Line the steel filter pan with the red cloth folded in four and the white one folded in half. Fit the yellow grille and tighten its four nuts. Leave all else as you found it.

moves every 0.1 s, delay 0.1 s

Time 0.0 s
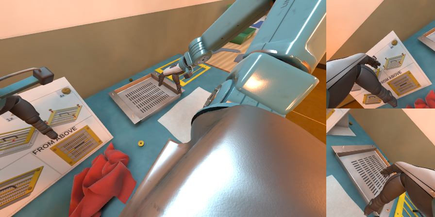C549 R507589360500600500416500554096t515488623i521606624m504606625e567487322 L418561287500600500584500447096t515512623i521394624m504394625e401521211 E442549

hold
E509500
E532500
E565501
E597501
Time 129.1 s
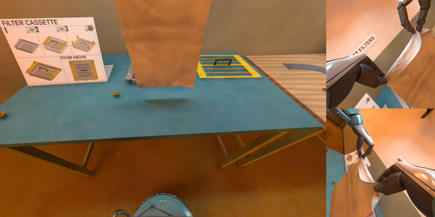C550 R518484343472593525429462560000t516540625i521556625m503550627e589493278 L471490343510593537475538411000t514462625i517449626m505457622e403491275 E500550

B555507501
B556507501
B552507500
B544506500
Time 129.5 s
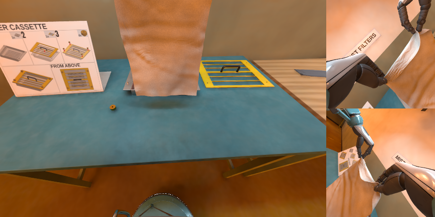C550 R518485343472593524429463560000t516540625i521556625m503550627e589493277 L471491343510593536475538411000t514462625i517449626m505457622e403491273 E500550

B533504500
B519502500
hold
hold
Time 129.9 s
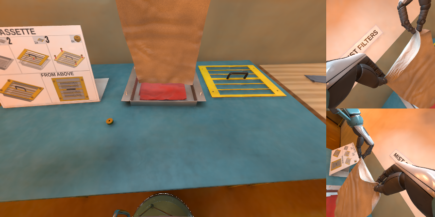C550 R518485343472593524429463560000t516540625i521556625m503550627e589492276 L471491343510593536475537411000t514462625i517449626m505457622e403491273 E500550

hold
hold
hold
hold
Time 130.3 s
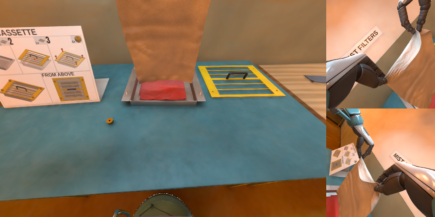C550 R518485343472593524429463560000t516540625i521556625m503550627e589493277 L471491343510593536475538411000t514462625i517449626m505457622e403491274 E500550

hold
R500500500 L500500500
hold
hold
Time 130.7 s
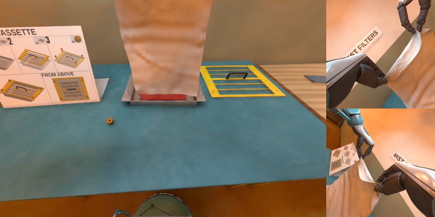C550 R518485343472593524429463560000t516540625i521556625m503550627e589493277 L471491343510593536475538411000t514462625i517449626m505457622e403491274 E500550

hold
hold
hold
hold
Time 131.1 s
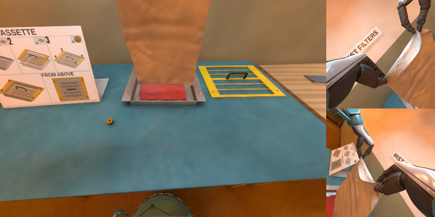C550 R518485343472593524429463560000t516540625i521556625m503550627e589493277 L471491343510593536475538411000t514462625i517449626m505457622e403491274 E500550

hold
hold
hold
hold
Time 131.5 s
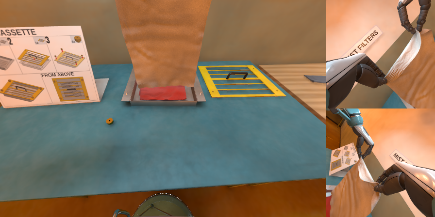C550 R518485343472593524429463560000t516540625i521556625m503550627e589493277 L471491343510593536475538411000t514462625i517449626m505457622e403491274 E500550

hold
hold
hold
hold
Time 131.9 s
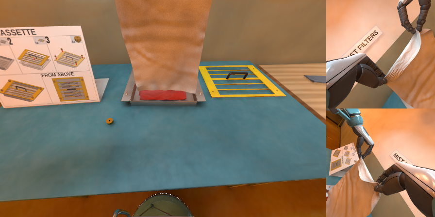C550 R518485343472593524429463560000t516540625i521556625m503550627e589493277 L471491343510593536475538411000t514462625i517449626m505457622e403491274 E500550

hold
hold
hold
hold
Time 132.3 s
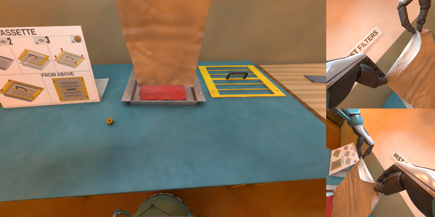C550 R518485343472593524429463560000t516540625i521556625m503550627e589493277 L471491343510593536475538411000t514462625i517449626m505457622e403491274 E500550

hold
hold
hold
hold
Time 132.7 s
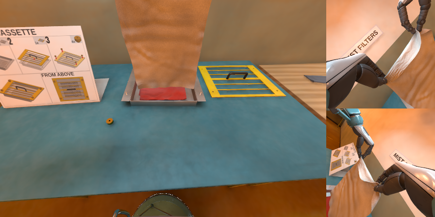C550 R518485343472593524429463560000t516540625i521556625m503550627e589493277 L471491343510593536475538411000t514462625i517449626m505457622e403491274 E500550

hold
hold
hold
hold
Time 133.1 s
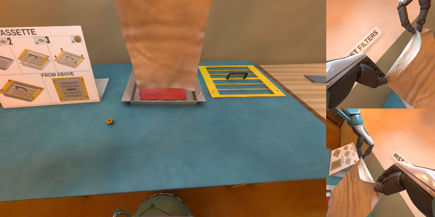C550 R518485343472593524429463560000t516540625i521556625m503550627e589493277 L471491343510593536475538411000t514462625i517449626m505457622e403491274 E500550

hold
hold
hold
hold
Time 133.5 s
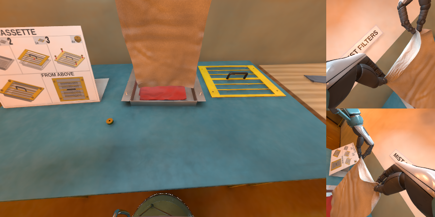C550 R518485343472593524429463560000t516540625i521556625m503550627e589493277 L471491343510593536475538411000t514462625i517449626m505457622e403491274 E500550

hold
hold
hold
hold
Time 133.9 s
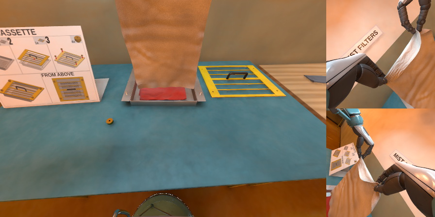C550 R518485343472593524429463560000t516540625i521556625m503550627e589493277 L471491343510593536475538411000t514462625i517449626m505457622e403491274 E500550

hold
hold
hold
hold
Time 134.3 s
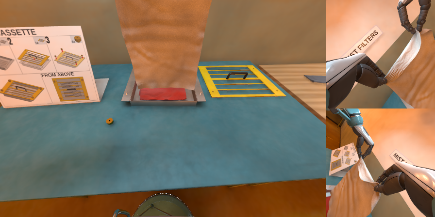C550 R518485343472593524429463560000t516540625i521556625m503550627e589493277 L471491343510593536475538411000t514462625i517449626m505457622e403491274 E500550

hold
hold
hold
hold
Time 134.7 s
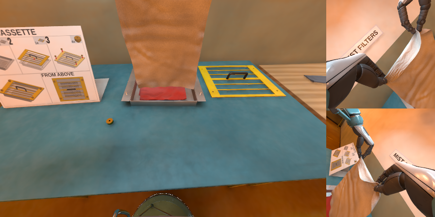C550 R518485343472593524429463560000t516540625i521556625m503550627e589493277 L471491343510593536475538411000t514462625i517449626m505457622e403491274 E500550

hold
R499503500 L499503500
R497506500 L497508500
R496512502 L495514501
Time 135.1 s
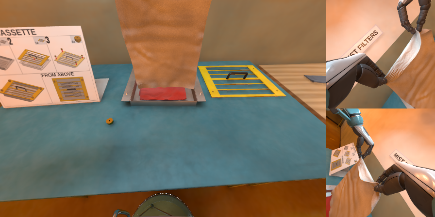C550 R518485343472593524429463560000t516540625i521556625m503550627e589493277 L470492343510593536475538411000t514462625i517449626m505457622e403491274 E500550

R495517503500500501500 L495519503
R496520507501500501500 L496524507501500500500
R497522511501500501500 L497525511502500500500
R498524515501500502500 L498526515502500499500
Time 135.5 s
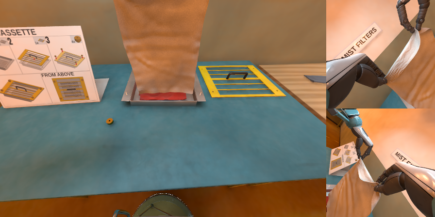C550 R516493345471592525430461560000t516540625i521556625m503550627e591496278 L468500345510592537475539411000t514462625i517449626m505457622e399495274 E500550

R499525519502500503500 L499526519503500499500
R500527524502500503500e503515508 L500528524503500499500e497513507
R501528528503500503500 L500529527503500499500
R501529530503500503500 L499529530504500499500
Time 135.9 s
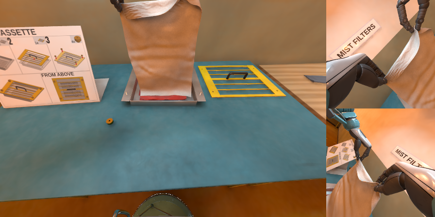C550 R515504354467590527431457559000t516540625i521556625m503550627e593503282 L468512354511591541476542413000t514462625i517449626m505457622e397501277 E500550

R501530531503500503500 L500530531504500499500
R500531532502500503500 L500531532504500499500
R500531532502500502500 L500531532503500499500
R500530532502500502500 L500530532503500499500e507516512
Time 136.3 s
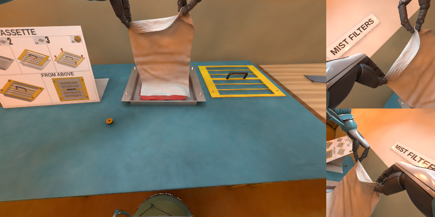C550 R515517367464588530433453557000t516540625i521556625m503550627e592512287 L468525368512588546477547415000t514462625i517449626m505457622e398509283 E500550

R500530532502500502500 L500530532503500499500
R501530532502501502500 L500530532503500499500
R501530532502501502500e480519513 L500531532503500499500
R500531532502500502500e475518512 L500530531503500499500
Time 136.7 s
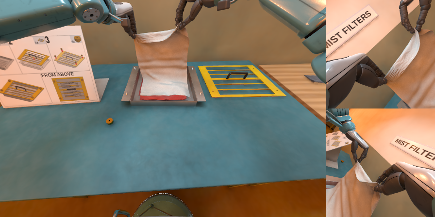C550 R516530381461586533434449556000t516540625i521556625m503550627e585521293 L468537382514586549477551417000t514462625i517449626m505457622e402516288 E500550

R500530532502500502500 L500530531503500499500
R500530529502500502500 L500530528503500500500
R500531524 L500530523502500500500
R500531512 L500528512
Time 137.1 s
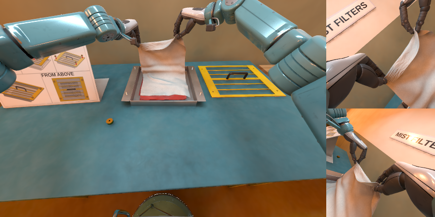C550 R516543394458584534436446554000t516540625i521556625m503550627e572529299 L468551394514584552477554419000t514462625i517449626m505457622e408525294 E500550

R500529499500501498500 L500526500499500500500e500510501
R502525484498501497500 L501522486497499501500
R501523471497499496500 L500519475495499501500
R500522464497498496500 L499517468494498501500
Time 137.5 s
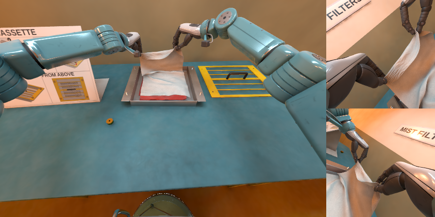C550 R516555392461586533435449556000t516540625i521556625m503550627e574536299 L469561393513586550478551417000t514462625i517449626m505457622e408530295 E500550

R499520462496498496500e538497487 L500515466494497501500
R499519462496497496500e530493489 L501513467495497502500
R499517464496495495500 L500512470495497502500
R499517468496494495500 L500512473494497501500
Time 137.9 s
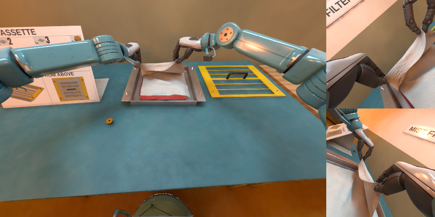C550 R516563375466590528430456556000t516540625i521556625m503550627e591535293 L468568378510590544480545413000t514462625i517449626m505457622e401532291 E500550

R499516471496495496500 L500512475494498501500e494496496
R499515474497495496500 L500510479494499501500
R499512478497495496500 L500508483495499501500
R499509485498496497500 L500506488496499501500
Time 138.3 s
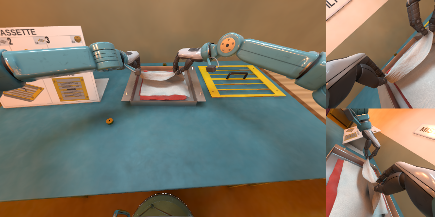C550 R515570363470593521423463552000t516540625i521556625m503550627e597535289 L468572368507593536482537409000t514462625i517449626m505457622e398531290 E500550

R500506491 L500504492
R500503496499499499500
hold
L500500500499500500500
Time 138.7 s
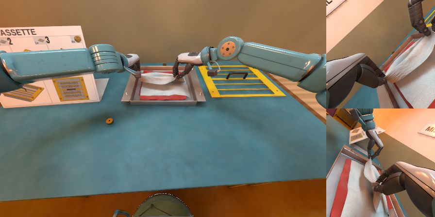C550 R515572360471594519421466551000t516540625i521556625m503550627e599536288 L468574365506594534483535408000t514462625i517449626m505457622e397531289 E500550

R500499500
hold
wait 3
R500500499 L501500499
hold
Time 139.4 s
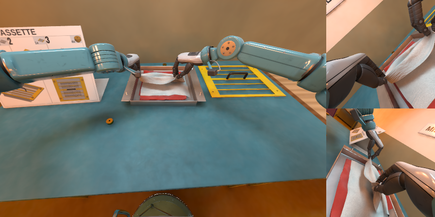C550 R515572360471594518421466551000t516540625i521556625m503550627e599535288 L468574365506594533483534408000t514462625i517449626m505457622e397531289 E500550

hold
hold
hold
R500501498499502500500 L500501498
R500501497498504499500 L500501496498500501500
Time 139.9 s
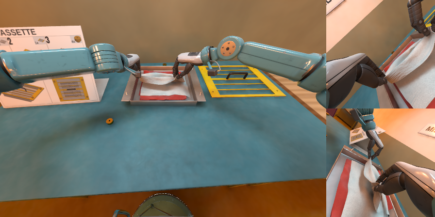C550 R515572359471594518421466551000t516540625i521556625m503550627e599535288 L468574365506594533482534408000t514462625i517449626m505457622e397531289 E500550

R501502494497507496500 L501502493495499501500
R501503491496511494500e499475498 L503503490493500501500
R501505489494514493500e497472498 L503504488491500502500
R501505488493515493500 L503505487490500502500
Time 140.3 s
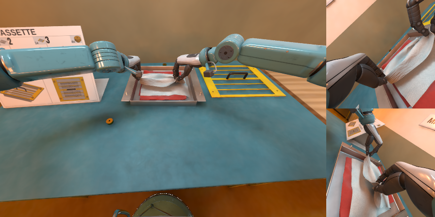C550 R516574356480596517426474562000t516540625i521556625m503550627e599529288 L469575361505596526482526405000t514462625i517449626m505457622e398530289 E500550

R501507489492516493500 L503507487490500502500
R502507490492517493500 L504508488490500502500
R502507492493515494500 L503508490490500502500
R501507494494512495500 L503508492492500501500
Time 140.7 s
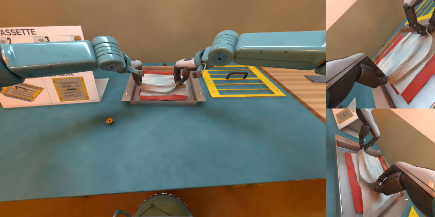C550 R517577351493599509441488580000t516540625i521556625m503550627e596521288 L470578355502599511482512402000t514462625i517449626m505457622e400528290 E500550

R501506495495509496500 L502506495494500501500
R501504497497506497500 L501504497496500501500
R501501498498503499500
R500500499
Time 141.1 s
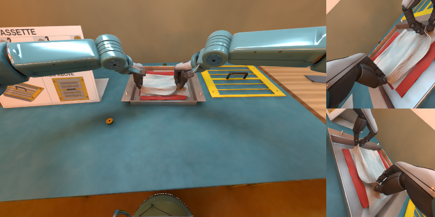C550 R518579350498600504451496587000t516540625i521556625m503550627e593519289 L471580353500600504482504402000t514462625i517449626m505457622e402528291 E500550

hold
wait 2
R500501500500498500500 L500501500
R501502500500495500500 L501501500499500500500
R502504499499491499500 L502502500
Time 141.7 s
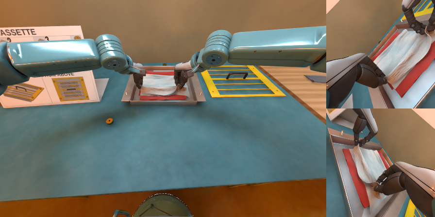C550 R518579349498600503450497587000t516540625i521556625m503550627e593519289 L471580353500600504482504402000t514462625i517449626m505457622e402528291 E500550

R503506498499488499500 L503503500499500500500
R504507498499486499500e504505499 L502504500498500500500
R504507498499485499500 L502504500
R502507499499485499500 L502505501499500500500
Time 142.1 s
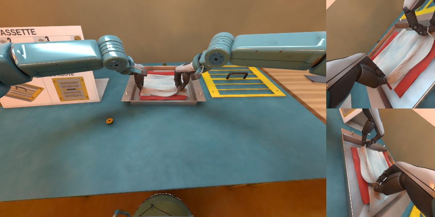C550 R519581349499600502436498577000t516540625i521556625m503550627e595522289 L472582353500600501482502402000t514462625i517449626m505457622e403529292 E500550

R500508500499485500500 L502507503
R498508501499486500500 L501508504
R498508502500488500500 L499508504
R497506501500491500500 L499506503
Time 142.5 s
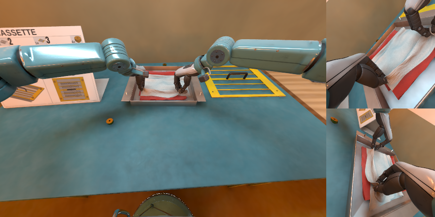C550 R519584349500600500421500562000t516540625i521556625m503550627e595527290 L473585354500600500482500402000t514462625i517449626m505457622e404530293 E500550

R498504501500494500500 L499504502
hold
hold
hold
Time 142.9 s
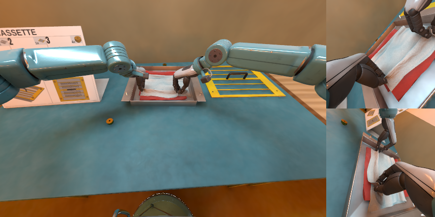C550 R519586349500600500416500554000t516540625i521556625m503550627e594530291 L472586355500600501482501402000t514462625i517449626m505457622e404531293 E500550

Rt501517493i499490496m501493496 Lt502482493i502515494m500498500
R501500500t500504497i500500499m501505498 Lt501495497i503503498m500488502
R502500499t499488499i500511500m501514498 Lt501509499i503488500m499480503
R502500499t499482500i500515501m501518500 L500500500t500513500i502481501m499476504
R502500499t499482500i500514500m501518500 Lt500515500i501481499m499483501
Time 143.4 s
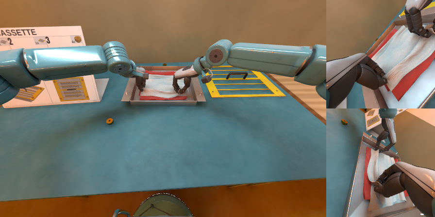C550 R519586349500600500416500554009t516536624i521561625m504558625e594530291 L472586355500600501482501402007t515465624i520444625m505442625e404531293 E500550

R502499499t500490500i500507500m500510500 Lt500509500i501491499m500492500
R502499499t500497500 L500499500t500503500
R502499499 L500499500
R502500499 L500499500
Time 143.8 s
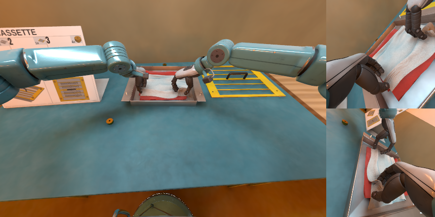C550 R520586348500600500416500554034t515522624i521571625m504571625e595529290 L472586355500600501482501402031t515476624i521430625m504431625e404531293 E500550

R502499499 L500499500
R501498499 L500497500
R501495500 L500495500i500501501e501493500
R501490500500502500500 L500491500
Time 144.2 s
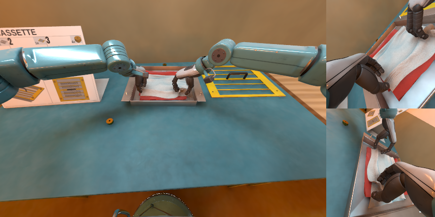C550 R521585348500600500416500554034t515522624i521571625m504571625e596529290 L472585355500600501482501402030t515476624i521430625m504431625e404531293 E500550

R502486499500503500500e502489497 L499486499
R504480498501505501500e506487494 L498480497501501500500
R506476498502507502500e510486491 L496475496503501500500
R509472498503510504500e513484488 L495472495505501499500
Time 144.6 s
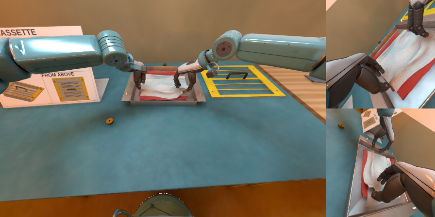C550 R522578348498600501419498559034t515522624i521571625m504571625e597525288 L472578354500600502481502402030t515476624i521431626m504431625e404527292 E500550

R511470498504511505500 L493470494506501498500
R511472497504511505500 L493472493506502499500
R510476498504510504500 L493476494505502499500
R507483499503507503500 L495483497504501499500
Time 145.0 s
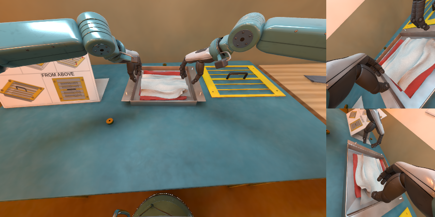C550 R526566347492599508430489570034t515522624i521571625m504571625e603519283 L469566352502599510479511403030t515476624i521431626m504431625e398522288 E500550

R504489499502504502500 L497489498
R502495500 L499495499501500500500
R501498500500501500500
R500500500
